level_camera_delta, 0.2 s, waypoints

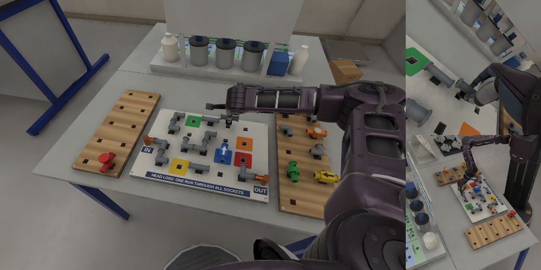R 99 503 469, 0 100 3, 19 -3 98, 7, tips 12 24 105, 13 51 106, 6 37 60, -9 34 52, -18 33 47. Base. Head -18 53. Camera 560, 0 79 61, 100 0 0

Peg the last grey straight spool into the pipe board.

R501501500500501500493t500504499i500497499m500500500r500500500l500500500 B500500500
